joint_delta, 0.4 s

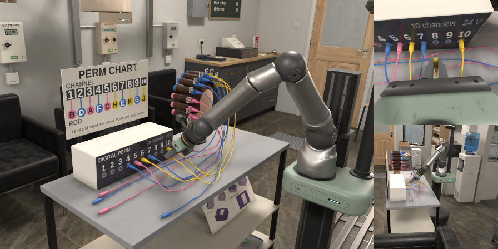R joints 7 38 -43 113 -55 9 -77, 402 -467 871, 4 -70 -71, -100 -6 0, 12. Torso joints 438. Base. Camera 1343 374 1429, -74 -59 -32, -64 77 4

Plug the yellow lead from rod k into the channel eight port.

R530515527474520525498488 B500500500
